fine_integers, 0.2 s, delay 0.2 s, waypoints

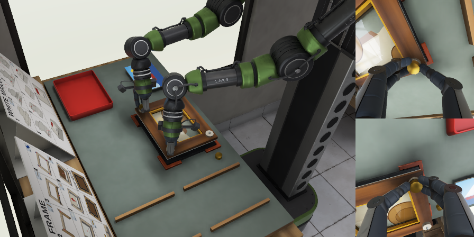R 619 -180 957, -2 -15 -99, -15 -98 15, 16, tips 0 -16 145, 12 15 145, -12 19 146. L 617 37 957, -8 -13 -99, 52 84 -16, 15, tips 0 16 145, 12 -14 146, -12 -17 147. Base. Camera 1028 715 1886, -38 -60 -71, -87 49 5
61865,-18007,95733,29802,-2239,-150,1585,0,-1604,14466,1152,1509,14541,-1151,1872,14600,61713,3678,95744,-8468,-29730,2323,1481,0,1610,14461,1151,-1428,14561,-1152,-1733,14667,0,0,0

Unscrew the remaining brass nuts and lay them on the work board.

61690,-18036,95866,26623,14140,999,85,0,-352,13963,1151,865,14318,-1152,1004,14288,61684,3778,95859,8983,-30488,2133,141,0,333,13966,1152,-734,14350,-1152,-430,14245,-66,4,-6
